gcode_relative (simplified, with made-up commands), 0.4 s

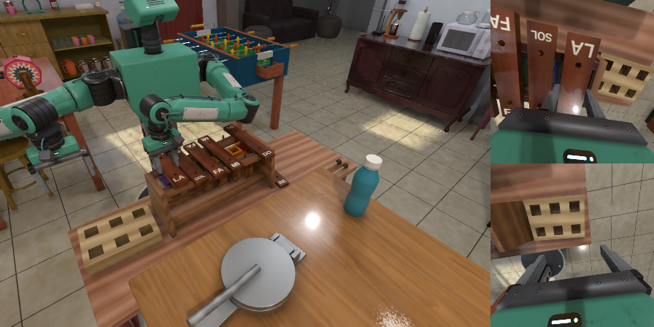R 488 -431 279, 0 1 -100, 9 -100 -1, 110. L 533 -159 242, 0 0 -100, 8 -100 0, 48. Base. Camera 1243 -332 800, -65 44 -62, 55 83 2

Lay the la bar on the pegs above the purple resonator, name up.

T1 G91 G1 X0.0 Y0.0 Z0.0 A0.0 B0.0 C0.0 S110.0
T2 G91 G1 X-0.3 Y0.9 Z-10.1 A0.0 B0.0 C0.0 S39.2
